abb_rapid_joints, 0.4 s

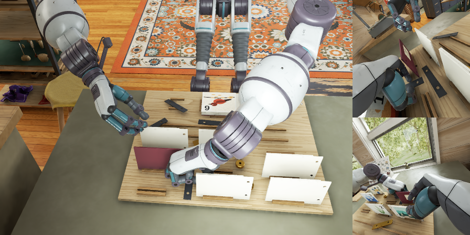R joints 113 65 -96 98 -68 20 -148, 810 -231 142, 1 77 -64, 100 -1 0, 16, tips 21 40 153, 30 76 154, 6 76 155. L joints 109 7 -85 40 112 -62 -64, 923 -92 13, 0 0 -100, -7 100 0, 5, tips 24 -39 134, 27 -74 135, 9 -54 84. Torso joints 369. Base. Camera 1431 -30 772, -71 -11 -70, -11 99 -5
T_ROB_R: MoveAbsJ [113.4,64.5,-96.2,98.3,-68.1,20.1,-148.0], vmax, fine, tool0;
T_ROB_R: g_MoveTo 16.1;
T_ROB_R: Set_thumb [21.4,39.7,153.1];
T_ROB_R: Set_index [29.5,76.3,154.3];
T_ROB_R: Set_middle [6.1,76.2,154.5];
T_ROB_L: MoveAbsJ [108.6,6.8,-85.1,39.6,112.0,-62.0,-63.6], vmax, fine, tool0;
T_ROB_L: g_MoveTo 4.9;
T_ROB_L: Set_thumb [23.9,-38.8,133.7];
T_ROB_L: Set_index [26.6,-74.3,135.3];
T_ROB_L: Set_middle [8.8,-54.0,84.3];
Set_torso [369.3];
Set_base [0.0,0.0,0.0];

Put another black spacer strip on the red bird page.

T_ROB_R: MoveAbsJ [113.5,64.6,-96.2,98.4,-68.2,20.1,-147.9], vmax, fine, tool0;
T_ROB_R: g_MoveTo 16.0;
T_ROB_R: Set_thumb [21.4,39.8,153.1];
T_ROB_R: Set_index [29.5,76.2,154.3];
T_ROB_R: Set_middle [6.1,75.7,153.7];
T_ROB_L: MoveAbsJ [109.4,7.5,-84.8,41.2,111.6,-62.5,-62.3], vmax, fine, tool0;
T_ROB_L: g_MoveTo 0.0;
T_ROB_L: Set_thumb [25.1,-47.8,130.3];
T_ROB_L: Set_index [27.8,-66.6,131.9];
T_ROB_L: Set_middle [8.8,-54.1,80.0];
Set_base [-0.1,0.1,0.0];
